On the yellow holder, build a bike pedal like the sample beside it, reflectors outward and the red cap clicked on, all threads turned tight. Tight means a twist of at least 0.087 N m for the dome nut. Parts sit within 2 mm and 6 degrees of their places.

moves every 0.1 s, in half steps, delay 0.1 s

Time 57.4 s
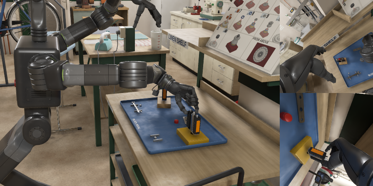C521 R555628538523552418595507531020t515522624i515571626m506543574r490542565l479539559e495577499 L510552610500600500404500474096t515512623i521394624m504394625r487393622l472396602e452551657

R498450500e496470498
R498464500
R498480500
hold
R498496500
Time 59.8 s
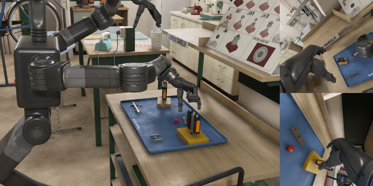C521 R556633554510584447598500518046t515505627i515587623m506543574r490541566l479539559e496582502 L510552610500600500404500474096t515512623i521394624m504394625r487393622l472396602e452551657

R507580575576522507500i502490490
R504568556558516504500t500502500i500502503
R501556536538510503500t500516500i499500505m500500498r500500499l500500499
R499532516t500503500i500499498m501500500r500500501l501500500
R498516504506502500500t500503499i501495494m500500501
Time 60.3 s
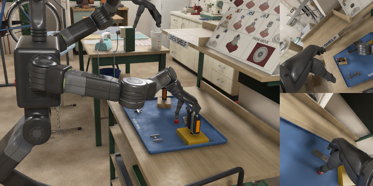C521 R557651571500600498600500502047t515500625i515579613m506543574r490541566l479539559e495596502 L510552610500600500404500474096t515512623i521394624m504394625r487393622l472396602e452551657

Rt500501496i501494495m500500501r500500501l500500501
Rt500509491i500498499
Rt501514483i500498500
Rt501512485
Rt501509490
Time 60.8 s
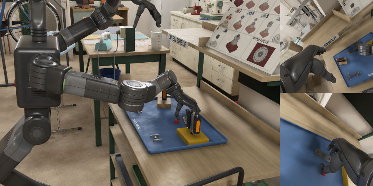C521 R557653572500600500600500501032t516511617i517572608m506543574r490541566l478539560e494597502 L510552610500600500404500474096t515512623i521394624m504394625r487393622l472396602e452551657

Rt499499501i500497499
Rt500504500i501493498m500500497r500500497l501501498
R498504500t500504499i500500501m500500499r500499500l501500500
R498518500t501505496i501498499r500500499l500500499
R498526500t501502498i500504501m500500502r500500501l500500501
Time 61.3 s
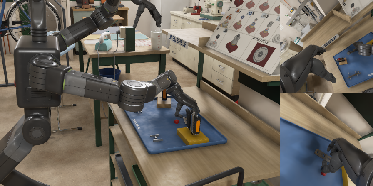C521 R557654572500600500600500501020t516520608i517568607m506544573r490540565l479539559e494597502 L510552610500600500404500474096t515512623i521394624m504394625r487393622l472396602e452551657

R498524500i500502500
R498514500i499503501
hold
hold
Rt500502500i500498500
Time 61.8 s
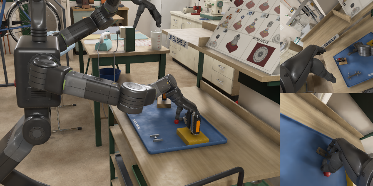C521 R557658572500600500600500501020t517522606i517571607m506543574r490540566l479539560e494600502 L510552610500600500404500474096t515512623i521394624m504394625r487393622l472396602e452551657

Rt500505500i500496500
hold
Ri500496501
Rt500502500i500496501
Ri500496501
Rt501502500i501495500
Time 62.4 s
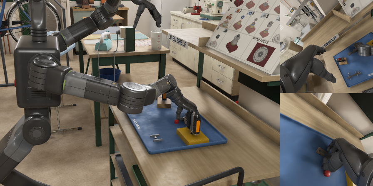C521 R558658572500600500600500501013t517527606i517567608m506543574r490540566l479539560e494600502 L510552610500600500404500474096t515512623i521394624m504394625r487393622l472396602e452551657

Rt501503500i501495500
Rt501503500i501495500
Rt500499500i500499500
Rt500502499i500497499m500500498r500500499l500500499
Rt500503498i500496498m500500497r500500497l500500497
Rt500504498m500500497
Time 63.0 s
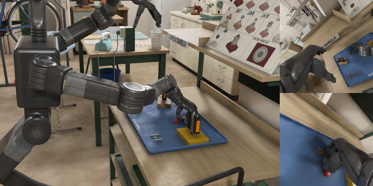C521 R558658572500600500600500501010t517528607i518563608m506544573r490540565l479539559e494600502 L510552610500600500404500474096t515512623i521394624m504394625r487393622l472396602e452551657

R498494502m500500497r500500497
R498488500i501495498m500500497r500500497l501501498
R498480500m500500497l501501498
R498472500500500498500m500500497r500500497l501501498
R498456502m500500497r500500497l500500498e504476498
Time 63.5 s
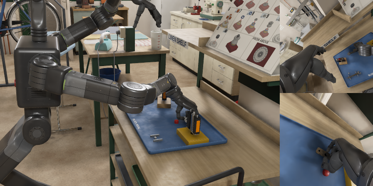C521 R557656572500600500600500501010t518529607i518564608m506544569r490540561l479540555e494599502 L510552610500600500404500474096t515512623i521394624m504394625r487393622l472396602e452551657

R498438500e504466494
R499412486500496500500m500501497r500501498l500500498e503456482
R496398470500494500500e499454464
R498394446500490500500e492452443
R497400428500486500500r499502499l500501499
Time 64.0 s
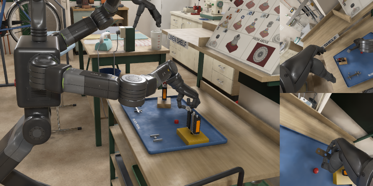C521 R557639569501600500600499503010t518529607i518564608m506545564r490541558l479540553e494591498 L510552610500600500404500474096t515512623i521394624m504394625r487393622l472396602e452551657

R498408414498482502500
R497416408500482502500
R497438398500480502500
R498462388500480500500
R498486390500480500500e454500416
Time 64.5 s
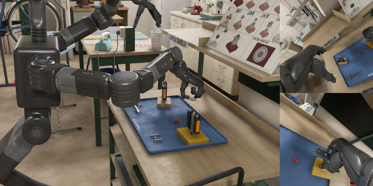C521 R557620547500600500598500518010t518529607i518564608m506545564r490543557l478541552e489583480 L510552610500600500404500474096t515512623i521394624m504394625r487393622l472396602e452551657

R497502406500482500500e457502431
R496522438500488500500e469506454
R496536468
R497528492500498500500
R498510500
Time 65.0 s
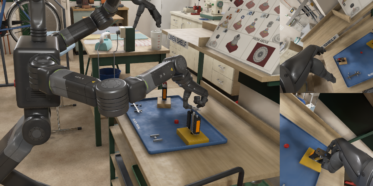C521 R557624530500600500596500528010t518529607i518564608m506545564r490543557l478541552e480584465 L510552610500600500404500474096t515512623i521394624m504394625r487393622l472396602e452551657

hold
hold
hold
hold
hold
R498498502506498502500
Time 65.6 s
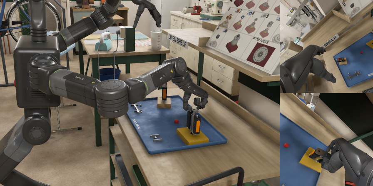C521 R557625530500600500596500528010t518529607i518564608m506545564r490543557l478541552e480585465 L510552610500600500404500474096t515512623i521394624m504394625r487393622l472396602e452551657

R500500500512498505500
R500502498518498505500
R500502498520498505500
R498500498518498503500
R498500498514500503500
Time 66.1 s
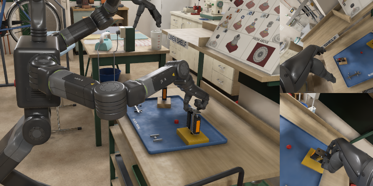C521 R557626530497599510595500530010t518529607i518564608m506545564r490543557l478541552e479586463 L510552610500600500404500474096t515512623i521394624m504394625r487393622l472396602e452551657

R498502500508500503500
R498506502
R498508502
R498510502
R498510500
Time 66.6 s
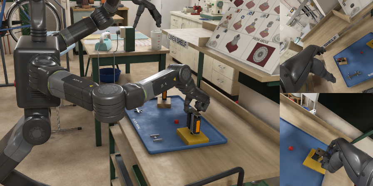C521 R557627530495599516595500530010t518529607i518564608m506545564r490543557l478541552e478588462 L510552610500600500404500474096t515512623i521394624m504394625r487393622l472396602e452551657

R496510500
hold
R498500502
hold
hold
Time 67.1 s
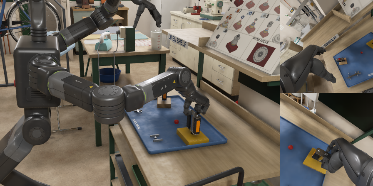C521 R557630530495599516595500530010t518529607i518564608m506545564r490543557l478541552e477589462 L510552610500600500404500474096t515512623i521394624m504394625r487393622l472396602e452551657

hold
Rt499502499i500497499
Rt500499500i500499500
Ri500501500
Rt500498500i500502500
Rt500497500i500503500
Ri500504500m500499504r500500503l500500502
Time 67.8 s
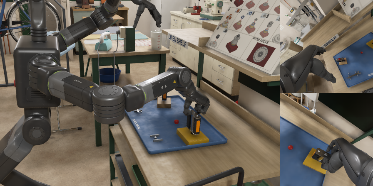C521 R557630530495599516595500530012t518528607i518565608m506545564r490543557l478541552e478589462 L510552610500600500404500474096t515512623i521394624m504394625r487393622l472396602e452551657

Rm500500506r500498506l500500503
Rm500500506r500499504l500499503
Rm500500506r500500503l501497504
Rr500500502l501498504
Rl501499504
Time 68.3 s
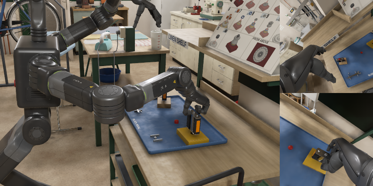C521 R557630530495599516595500530016t518525607i518568608m506544572r490542562l478539556e478589462 L510552610500600500404500474096t515512623i521394624m504394625r487393622l472396602e452551657

R496496502m500500501r500500502l500500502
R496484502m500500501r500500502
R498464502l500500501
R490452501r500499501
R474452502498500498500r500499501
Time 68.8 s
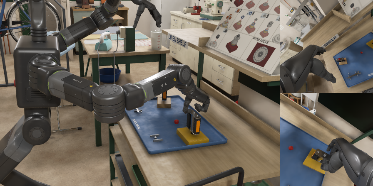C521 R557626530495599516595500530016t518525607i518568608m506544574r490541565l478539559e478588462 L510552610500600500404500474096t515512623i521394624m504394625r487393622l472396602e452551657

R448478500494500498500
R424510499490502497500
R406546497488502497500
R402562497488502497500e459504459
R404572499488502497500e462508465
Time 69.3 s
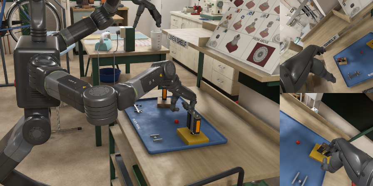C521 R542627529497599510596499529016t518525607i518568608m506544574r490540566l478539560e472587456 L510552610500600500404500474096t515512623i521394624m504394625r487393622l472396602e452551657

R410576500488502499500
R416578500488502499500
R424576499490500499500
R438568500492500497500
R458558501
